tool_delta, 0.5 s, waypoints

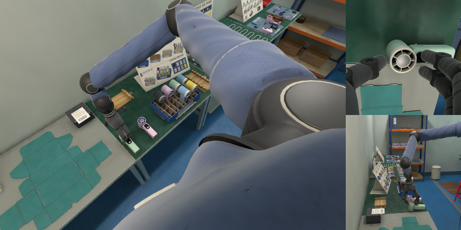R -287 836 431, 10 99 -10, 71 -14 -69, 56, tips 0 -40 176, 15 39 178, -15 39 178. Base. Camera 1720, 0 83 55, 100 0 0

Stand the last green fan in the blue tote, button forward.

R500496514500500500500t500500500i500499500m500499500 B500500500
